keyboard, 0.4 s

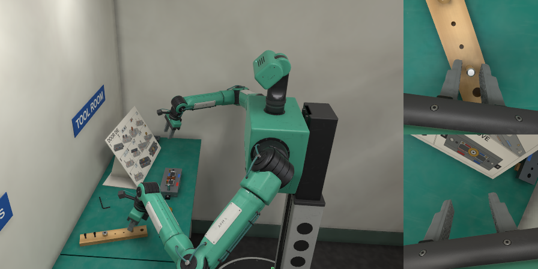R -164 918 1756, -31 93 19, -44 -32 84, 48. L -262 1022 1124, -38 92 10, 26 0 97, 25. Base. Camera 1071, 1 46 89, 100 -3 0

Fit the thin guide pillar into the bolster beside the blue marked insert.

L> r7 x25
